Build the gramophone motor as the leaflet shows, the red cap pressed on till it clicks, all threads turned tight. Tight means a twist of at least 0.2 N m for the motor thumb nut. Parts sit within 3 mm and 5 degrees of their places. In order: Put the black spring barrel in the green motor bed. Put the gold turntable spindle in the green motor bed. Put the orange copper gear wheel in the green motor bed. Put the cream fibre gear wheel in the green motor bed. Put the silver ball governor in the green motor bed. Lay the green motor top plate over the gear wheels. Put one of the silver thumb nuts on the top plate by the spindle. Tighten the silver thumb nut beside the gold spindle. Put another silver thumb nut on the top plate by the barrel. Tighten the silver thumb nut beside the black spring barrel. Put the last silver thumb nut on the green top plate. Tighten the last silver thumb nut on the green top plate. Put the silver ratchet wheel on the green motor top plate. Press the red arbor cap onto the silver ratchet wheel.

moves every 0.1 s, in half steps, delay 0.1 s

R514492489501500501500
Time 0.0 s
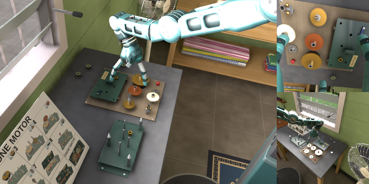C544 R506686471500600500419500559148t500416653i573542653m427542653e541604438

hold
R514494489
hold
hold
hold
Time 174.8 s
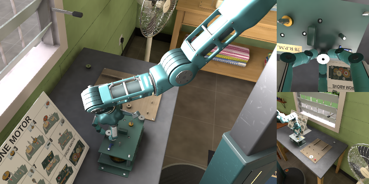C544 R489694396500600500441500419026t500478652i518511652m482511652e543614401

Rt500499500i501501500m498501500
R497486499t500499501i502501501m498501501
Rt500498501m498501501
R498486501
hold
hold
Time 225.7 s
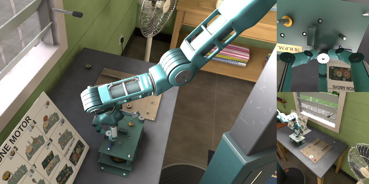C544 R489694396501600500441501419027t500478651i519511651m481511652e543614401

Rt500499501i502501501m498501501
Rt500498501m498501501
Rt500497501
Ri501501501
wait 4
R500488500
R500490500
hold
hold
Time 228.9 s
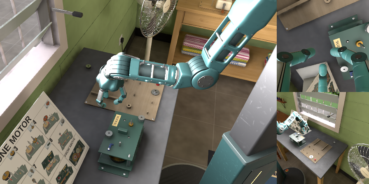C544 R486679425495600504546506411038t500473652i524514653m477514652e566628414

R498482578504464505500
R496478587504466505500
R495474598504470507500
R495474604504474507500
R493474605504480507500
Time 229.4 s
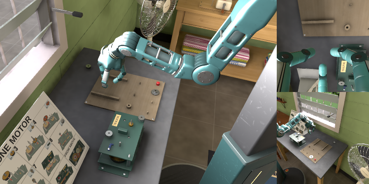C544 R484673448489599505570511430038t500473652i524514653m477514652e571629420

R493474605504488507500
R495474604502494508500
R493472605502500508500
R495472602504506505500
R495474598504510505500
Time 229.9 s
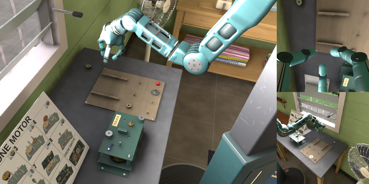C544 R481665476483598507574517435038t500473652i524514653m477514652e566627431

R495478590502512506500
R498484568502510506500
R501488544503506503500
R503494522503504501500
hold
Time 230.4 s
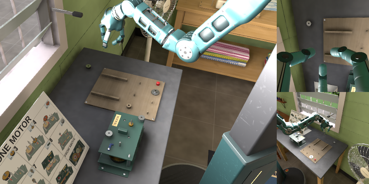C544 R479660494480597510568521430038t500473652i524514653m477514652e560622440

hold
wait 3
R504502501
hold
hold
R504502501 B505500500
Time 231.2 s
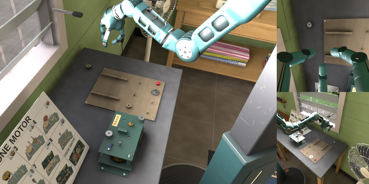C544 R479661495480597510568522430038t500473652i524514653m477514652e560622441

B517500500
B531500500
B540500499
R500508515 B538500499
B527500499
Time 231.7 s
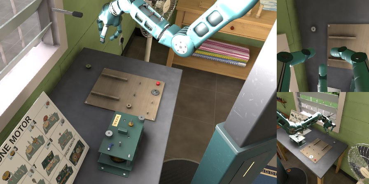C544 R475660504480597511568522430038t500473652i524514653m477514652e556622451

hold
hold
hold
hold
hold
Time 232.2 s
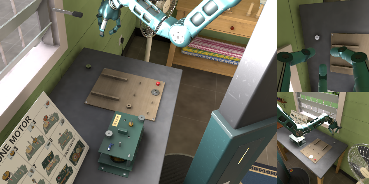C544 R475660514479597509568521429038t500473652i524514653m477514652e552622456

hold
hold
hold
hold
hold
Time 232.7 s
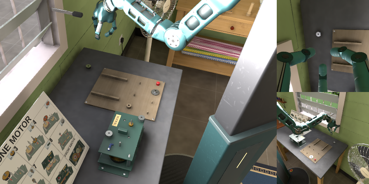C544 R470661509481598511568521430038t500473652i524514653m477514652e552622457

R513502515
R504510505e480500498
R499520496e479510498
R499530490e480522498
R498538488e481530500
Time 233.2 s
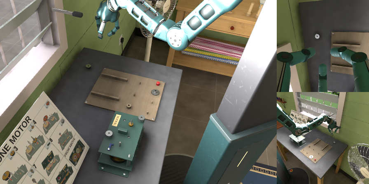C544 R473663513480597510568521430038t500473652i524514653m477514652e553624457

R498548488e484534501
R499552490e486534502
R500546494e487532506
R501542497e485532507
R504540501e486532509
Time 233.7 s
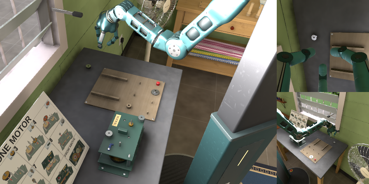C544 R472675511480597510568521430038t500473652i524514653m477514652e552635456

R507538502e485532507
R508538504e485532507
R508540506e485532505
R509540510e484532503
R509540510e484532501
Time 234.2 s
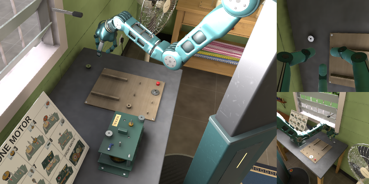C544 R471686510480597511568522430038t500473652i524514653m477514652e553646457

R508540504e481532500
R504540499e481532500
R501542496e481534500
R501542496e483534499
R503540497e483534499
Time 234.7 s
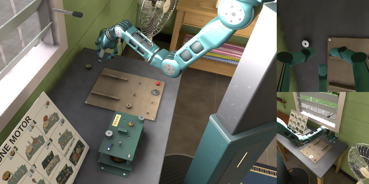C544 R472697511480597510568521430038t500473652i524514653m477514652e553657457

R504536499e484534501
R504528501e482532502
R505514503e482516502
hold
hold
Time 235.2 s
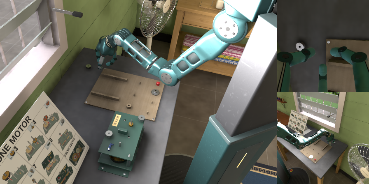C544 R472705511480597510568521430038t500473652i524514653m477514652e552667457

hold
R504504499
hold
R501498502
R495486504
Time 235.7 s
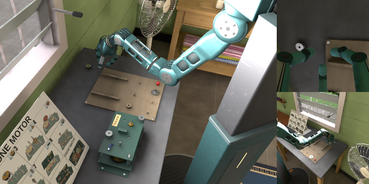C544 R472705511480597510568521430038t500473652i524514653m477514652e552667457

R480482509
R457492516
R442508521
R435522521
R445528518
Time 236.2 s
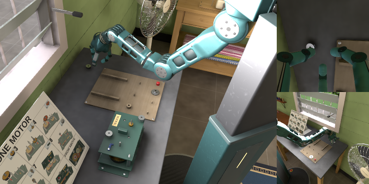C544 R461704515480598510568521430038t500473652i524514653m477514652e542659463

R468526510
R487520504
hold
R504502501
hold
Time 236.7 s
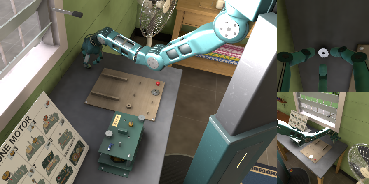C544 R454709517480597510568521430038t500473652i524514653m477514652e537654465

hold
R503508501
R501516502
R503522501
R506524498t500502500i497498500m502499500
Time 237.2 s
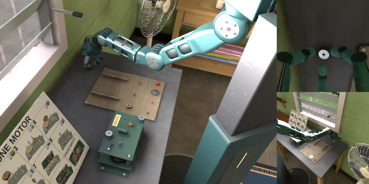C544 R453711517480597510568521430038t500473652i524514653m477514652e536654465

R506522498t500508500i495497500m504498500
R506516500t500510500
R508508499t500505500i496498500m504498500
Rt500503500i497498500m504498500
Ri497498501m504498500
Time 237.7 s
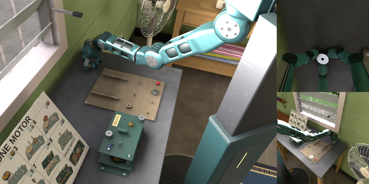C544 R453716517480597511568522430024t500481652i517510652m481511652e536653465

R506504498t500503499i498499499m504498498
Rt500510495i489494494m513493493
Rt500517491i481489488m521488487
Ri482490490m519489489
Rt500516492i481489489m520488488
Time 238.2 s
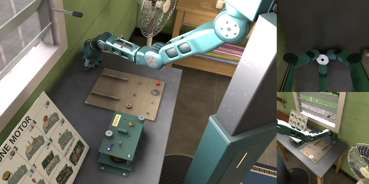C544 R453716517480597510568522430019t500483651i515509650m483510651e536653465

Rt500517491i480488487m522487486
R506492500e479472498
R506476500m522487487e479456498
R506458500t500512495i486492493m515491492e479444498
R508446499t500511495e480442498
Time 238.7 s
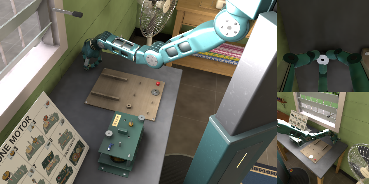C544 R453714517480597510568521430018t500484651i515508650m483510651e536651465

R508446499e480442498
R508452499e479442498
R506458500m514492493e477440499
R506460500e477440499
R506466500t500510495i487493493e475438500
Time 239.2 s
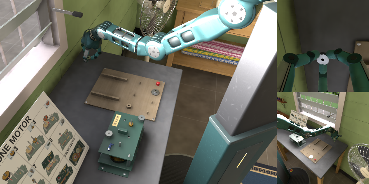C544 R453701517480597510568521430019t500483651i515509651m483510651e536640465

R508478499e475444500
Ri488493493m513493493
hold
hold
hold
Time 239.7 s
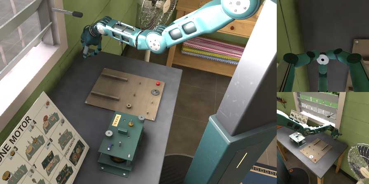C544 R453697517480597510568521430019t500483651i515509651m483510652e536633465

hold
R511484488
R516472472500498500500
R527474445500492500500
R535478424500490500500t500512495i485492492m516491492
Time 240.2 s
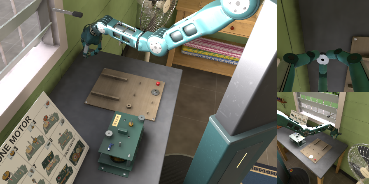C544 R454694514480597510569522430019t500483651i515509651m483510652e538636463

R541486410499488498500t500513493i483490490m518490490
R543492404497486499500t500515492i481489488m520489488
R543496403497486499500m519489489
R541496403497484499500t500514493
R543498404497482499500m520489489
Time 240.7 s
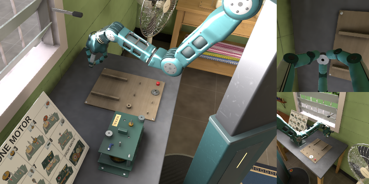C544 R464690488479597508577521440018t500484651i515508651m483510651e555650447

R543498404499482498500
R543496403499482498500
R543496403497480499500
R541498403497478499500
R541498403497476499500
